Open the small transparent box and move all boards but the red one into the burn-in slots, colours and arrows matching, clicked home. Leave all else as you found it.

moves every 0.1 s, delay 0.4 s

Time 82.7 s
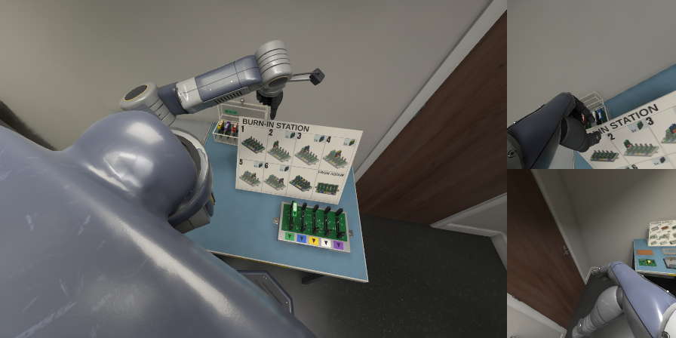C556 R636536223507567574599504487096t515488623i521606624m504606625r487607622l472604602e596568148 L511605376501600499503499400009t515470625i515436626m506457574r490460566l478461559e436576341 E545556

L489538531501469500500e529511505
L492547521501470500500e530518502
L494552513501472500500e530520500
L496554508501475500500e530520498
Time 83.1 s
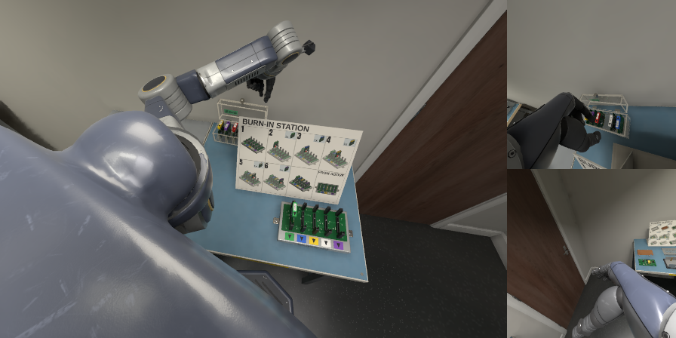C556 R636536223507567574599504487096t515488623i521606624m504606625r487607622l472604602e596568148 L503607399502600501556500417009t515470625i515436626m506457574r490460566l478461559e449574347 E545556

L498552505501478500500e531519496
L498549503501481500500e530516495
L498541501501486500500
L499531500501492500500
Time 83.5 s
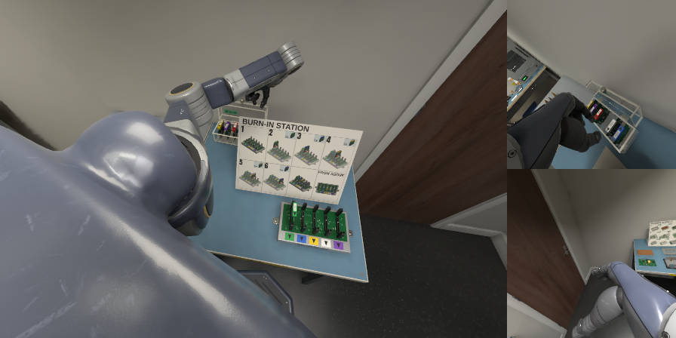C556 R636536223507567574599504487096t515488623i521606624m504606625r487607622l472604602e596568148 L500625408502600501584499446009t515470625i515436626m506457574r490460566l478461559e458580347 E545556

L500523499501496500500
L499518499
L499511499
L499504500
